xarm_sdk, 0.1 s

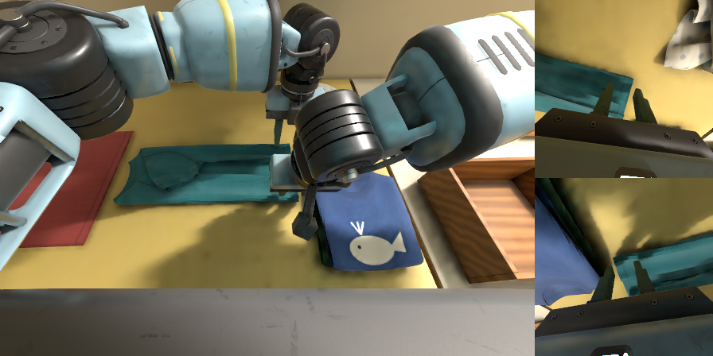R 417 -52 40, 24 8 -97, -4 100 8, 35. L 550 -46 41, -9 8 -99, 3 -100 -9, 35. Base. Head 0 58. Camera 224 0 394, 53 0 -85, 0 -100 0
right.set_servo_cartesian([416.6, -52.1, 39.8, 175.5, 14.0, -178.8])
right.set_gripper_position(268)
left.set_servo_cartesian([549.5, -45.7, 41.5, -175.1, 5.1, 2.3])
left.set_gripper_position(267)
base.move(0.0, 0.0, 0.0)
head.move(0.0, 58.0)

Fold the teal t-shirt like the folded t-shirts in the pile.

right.set_servo_cartesian([416.6, -53.1, 37.8, 175.5, 14.0, -178.8])
left.set_servo_cartesian([549.5, -45.7, 39.5, -175.1, 5.0, 2.2])
